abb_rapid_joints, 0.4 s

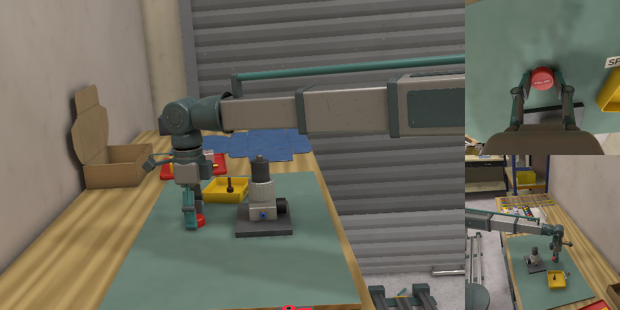R joints 23 87 140 140 0 -87 166, 730 -291 29, 0 0 -100, -16 -99 0, 43. Torso joints 668. Camera 557 742 447, 7 -96 -26, -100 -5 -8
MoveAbsJ [23.2,86.8,139.9,139.9,0.1,-86.7,165.9], vmax, fine, tool0;
g_MoveTo 42.8;
Set_torso [667.7];

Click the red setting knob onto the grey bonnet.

MoveAbsJ [23.3,90.6,137.8,137.8,0.1,-90.5,165.9], vmax, fine, tool0;
g_MoveTo 32.7;
